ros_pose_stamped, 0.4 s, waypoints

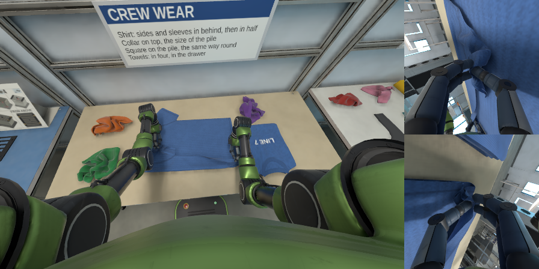R 358 -243 839, -78 0 -62, -59 -34 73, 0, tips 0 -8 144, 12 10 145, -12 9 145. L 490 245 843, -86 -1 -51, 50 -26 -83, 0, tips 0 8 143, 12 -5 146, -12 -4 144. Base. Head -6 60. Camera 100 -7 1639, 49 -5 -87, -10 -100 0
right_pose: {position: {x: 0.3583, y: -0.2427, z: 0.8389}, orientation: {x: 0.738, y: -0.516, z: -0.355, w: 0.249}}
right_gripper: {position: 0.0001}
right_thumb: {thumb_x: 0.0000, thumb_y: -0.0078, thumb_z: 0.1439}
right_index: {index_x: 0.0115, index_y: 0.0096, index_z: 0.1449}
right_middle: {middle_x: -0.0115, middle_y: 0.0091, middle_z: 0.1454}
left_pose: {position: {x: 0.4900, y: 0.2445, z: 0.8430}, orientation: {x: -0.687, y: -0.532, z: 0.394, w: 0.299}}
left_gripper: {position: 0.0000}
left_thumb: {thumb_x: 0.0000, thumb_y: 0.0082, thumb_z: 0.1430}
left_index: {index_x: 0.0115, index_y: -0.0048, index_z: 0.1457}
left_middle: {middle_x: -0.0115, middle_y: -0.0039, middle_z: 0.1440}
base: {forward: 0.0000, left: 0.0000, turn_left: 0.000}
head: {pan: -0.100, tilt: 1.052}

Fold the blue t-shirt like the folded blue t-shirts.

right_pose: {position: {x: 0.3661, y: -0.2433, z: 0.8379}, orientation: {x: 0.742, y: -0.520, z: -0.345, w: 0.244}}
right_gripper: {position: 0.0336}
right_thumb: {thumb_x: 0.0000, thumb_y: -0.0254, thumb_z: 0.1451}
right_index: {index_x: 0.0115, index_y: 0.0247, index_z: 0.1467}
right_middle: {middle_x: -0.0115, middle_y: 0.0244, middle_z: 0.1466}
left_pose: {position: {x: 0.4994, y: 0.2439, z: 0.8427}, orientation: {x: -0.696, y: -0.540, z: 0.376, w: 0.288}}
left_gripper: {position: 0.0335}
left_thumb: {thumb_x: 0.0000, thumb_y: 0.0256, thumb_z: 0.1455}
left_index: {index_x: 0.0115, index_y: -0.0255, index_z: 0.1462}
left_middle: {middle_x: -0.0115, middle_y: -0.0245, middle_z: 0.1467}
head: {pan: -0.102, tilt: 1.052}
